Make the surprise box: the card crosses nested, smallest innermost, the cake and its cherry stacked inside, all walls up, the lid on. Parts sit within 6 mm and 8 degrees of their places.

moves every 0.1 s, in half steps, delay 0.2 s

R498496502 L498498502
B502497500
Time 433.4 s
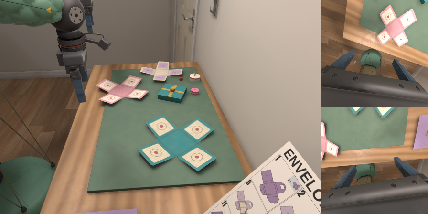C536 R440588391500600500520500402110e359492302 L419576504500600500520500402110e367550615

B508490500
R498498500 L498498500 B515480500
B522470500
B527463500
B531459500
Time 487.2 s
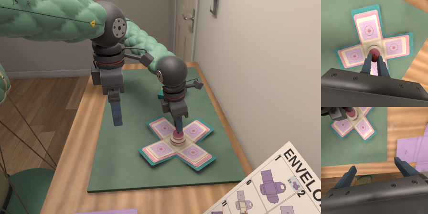C536 R468588366500600500520500402110e388492277 L513627393513599503520500402017e435565498

hold
hold
L496496502
hold
hold
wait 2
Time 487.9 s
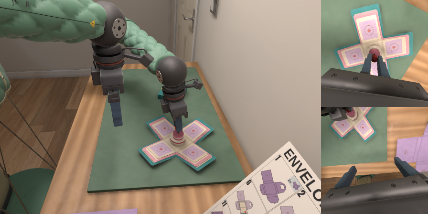C536 R468588366500600500520500402110e388492277 L513627393513599503520500402017e435565498

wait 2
L498502502
L500506502
L500506502
hold
L498498502
hold
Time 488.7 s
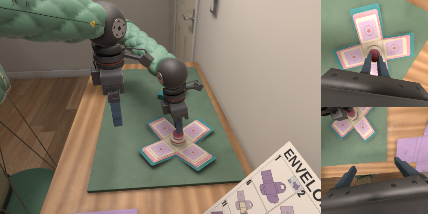C536 R468588366500600500520500402110e388492277 L513628393513599503520500402017e435565498

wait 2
L496498500
L496504500
L496508500
L498508502
L496508500
L496510500
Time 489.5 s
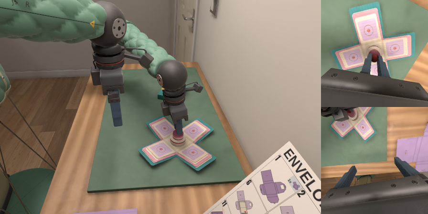C536 R468588366500600500520500402110e388492277 L513630393513599503520500402017e435566497

hold
hold
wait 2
L498498502500500500510
hold
hold
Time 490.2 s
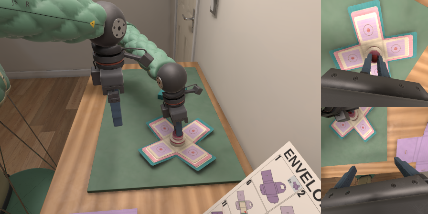C536 R468588366500600500520500402110e388492277 L513632393513599503520500402017e435567497

hold
hold
hold
hold
L496476500
L496456506
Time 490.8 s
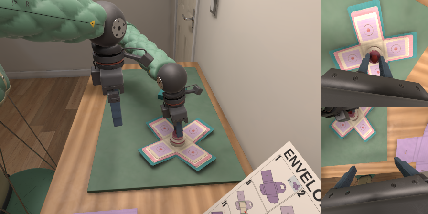C536 R468588366500600500520500402110e388492277 L513632393513599503520500402027e435567497

L491438534
L481438568
L474452602
L470470620
L468482631
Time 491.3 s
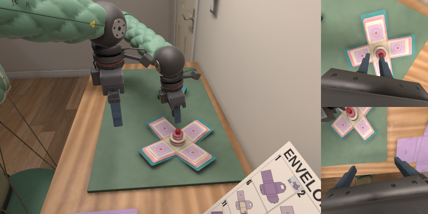C536 R468588366500600500521500402110e388492277 L511621402514599503520500402027e435561505

L466484629
L466484631500500502500
L466484631
L466484635
L466484631
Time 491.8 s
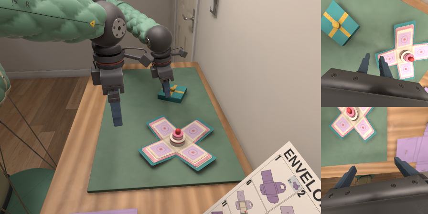C536 R468588366500600500520500402110e388492277 L502616438514599503520500402027e426558543

L466482631
L466482629
L468482631
L468484631
L466484631
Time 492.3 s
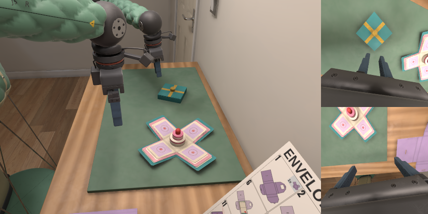C536 R468588366500600500520500402110e388492276 L494612471513599502520500402027e410557572

L466484631
L468484629
L468484631
L466484631e425500567
L466482631e423496563
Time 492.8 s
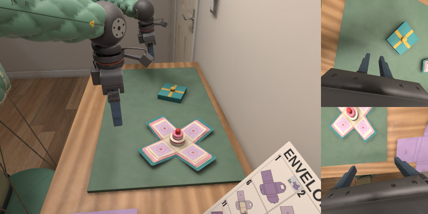C536 R468588366500600500520500402110e388492276 L487609501513599503520500402027e395556590

L466482633e419498561
L468484627e423502553
L468484625e429502545
L470484617e431504541
L475486592e448502529
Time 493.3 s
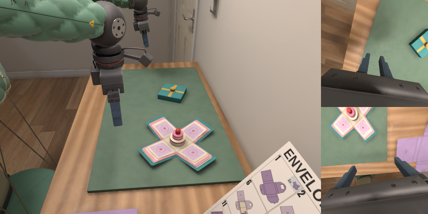C536 R468588366500600500520500402110e388493276 L478605537513599502520500402027e368555610

L483492562
L492496530
hold
hold
L498496498
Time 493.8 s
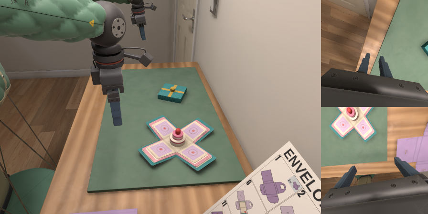C536 R468588367500600500520500402110e388492276 L475603552513599502520500402027e359555615

hold
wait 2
L496496498
hold
hold
L498498500
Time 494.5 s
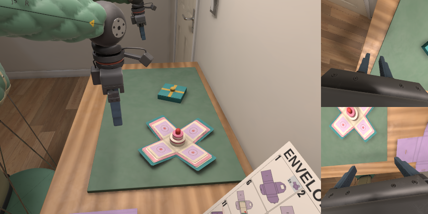C536 R468588367500600500520500402110e388492276 L474603552513599503520500402027e359555616

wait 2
R498496498
R498496494
R498496490
R498494488500502498500
R500494484
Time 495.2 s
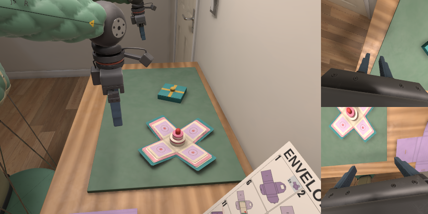C536 R468588366500600500521500402110e388492276 L474603552513599503520500402027e359555615

R500492480500502498500
R500492476500502498500e496500500
R498492474500504498500e494500498
R498492472500504498500e492502494
R499490468500504498500e492504490
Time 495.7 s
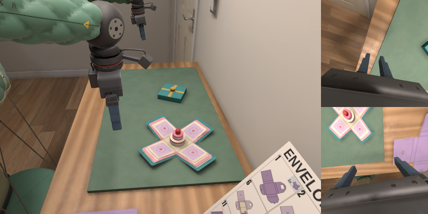C536 R469587360502600500518500402110e383494273 L474603551513599503520500402027e359555615

R499490464502504496500e488506490
R499492462e486508488
R497492460500504496500e486510488
R497492458500504498500e486512486
R495492458502504498500e484512484
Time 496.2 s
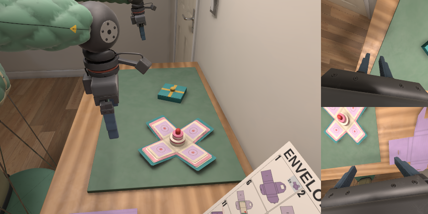C536 R469585351504600501515501401110e376497267 L474603551513599503520500402027e359556615

R495496456502504498500e482514482
R495496454502506496500e482518482
R495498454e482520482
R493498454502504496500e480522482
R493500456502504496500e482522482
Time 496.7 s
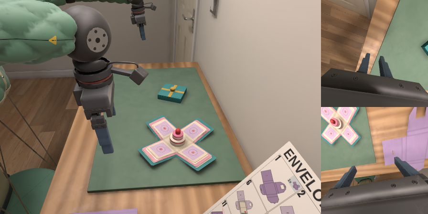C536 R469585340506600503511502401110e368503260 L474603551513599503520500402027e359555615

R491502456502504498500e482526480
R491506458502504498500e484528482
R491510462504504498500e484532482
R491510464504502498500
R491512466504502498500
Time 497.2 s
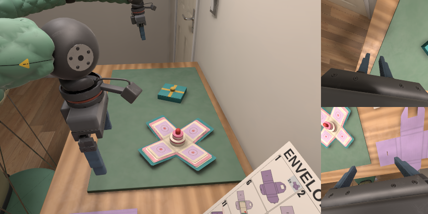C536 R468586330509599505508505400110e361510254 L474603551513599503520500402027e359555615

R492514470504500498500e490542482
R492516472504500498500e492548482
R494518476504500498500e498552484
R496520480504500498500e502554486
R496524486506498498500e504562486
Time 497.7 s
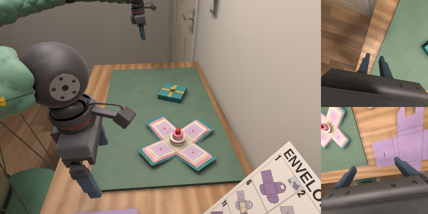C536 R467591321511599510508509401110e354522249 L474603551513599503520500402027e359555615

R496524492506496498500e506568486
R498524498504496500500e516576488
R502526502504496500500e522584490
R504528506504494498500e524590492
R504526512506492498500e524588494
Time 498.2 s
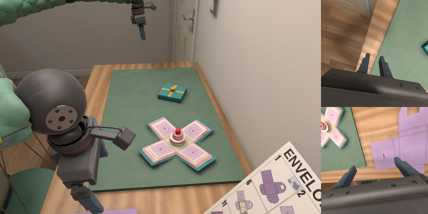C536 R467598319511598515510514401110e352533245 L474603551513599503520500402027e359555615

R506524518504492498500e528588496
R508524524504492498500e534586499
R510524528504492498500e538584501
R512522530504490498500
R513522534502490500500
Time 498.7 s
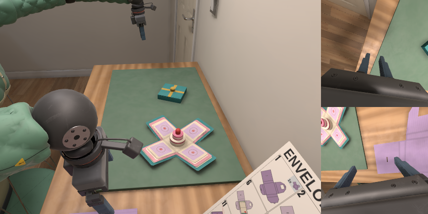C536 R469605323512597520517518403110e355549243 L474603551513599503520500402027e359556615

R513522538502490500500
R513522540502490500500e550562515 Le510504494
R515520540502490500500e550554517
R515518544500488500500e556548521
R515522546500488502500e558550523
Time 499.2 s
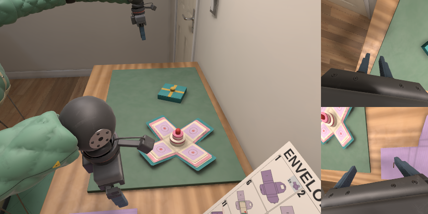C536 R474612332510597523526520406110e365565246 L475603551513599503520500402027e359556615

R515516544498490502500e558540525
R513518546498490502500e556538525
R513514546496490502500e558532527
R513512544496490502500e558526529 Le510496494
R513510546496490502500e561522531
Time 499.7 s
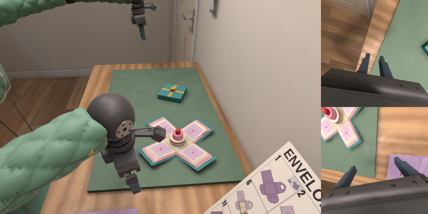C536 R478617343506597523534520408110e375572250 L475603551513599503520500402027e359556615

R513508542496490502500e559516531
R513506542496490502500e557514531
R513504542494490502500e559510533
R511502542494490500500e555510533
R511500542494490500500e555504533
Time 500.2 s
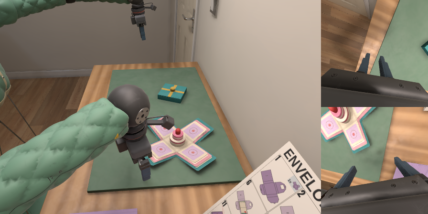C536 R482621355501598519543517411110e390575257 L475603551513599503520500402027e359555615

R509498536494490500500e551498531
R509498536492490500500e551496531
R509496532492492500500e547500531
R511494532494492500500e547494531
R508496530494492498500e542492529
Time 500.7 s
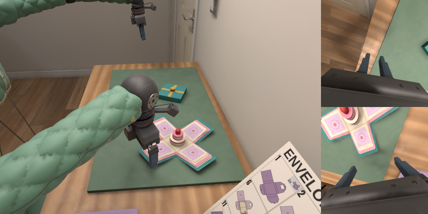C536 R485621364499599513550511414110e400574264 L474603551513599503520500402027e359555616

R506494528492492498500e540496529
R506492524492494500500e538492527
R506492522494494500500e536490527
R506494520494494498500e534492527
R504492518494494498500e528492522
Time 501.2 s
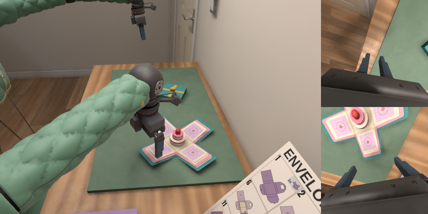C536 R488621371499600507555506417110e408571269 L474604551513599503520500402027e359555616

R502494514e528492524
R504492512496496500500e526492522
R504492512496496498500
R502494510496498498500
R500494508496498500500
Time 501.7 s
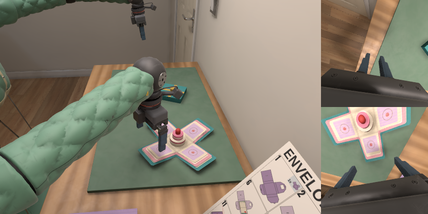C536 R489620374499600503559503419110e412568272 L474603551513599503520500402027e359555616

R500494506e518494516
R500496504498498500500
R500494502
hold
hold
